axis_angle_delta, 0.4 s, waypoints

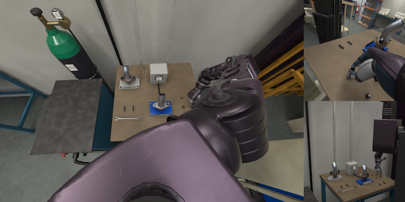R 193 -421 47, -44 5 -90, 11 99 0, 4, tips 13 28 104, 13 50 106, 6 38 53, -8 36 47, -18 35 43. Base. Head -32 66. Camera 101 -36 734, 35 -21 -91, -53 -85 0

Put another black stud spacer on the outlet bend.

position: -2.4 6.9 12.4; rotation: -0.02 0.02 1.00 5.3; gripper: 0.0; thumb: 0.1 1.3 -0.4; index: 0.2 -1.2 -0.5; middle: 0.0 0.0 0.0; ring: 0.0 -0.1 0.1; little: 0.0 0.0 0.0
base: 0.0 0.0 0.0
head: 0.1 0.0
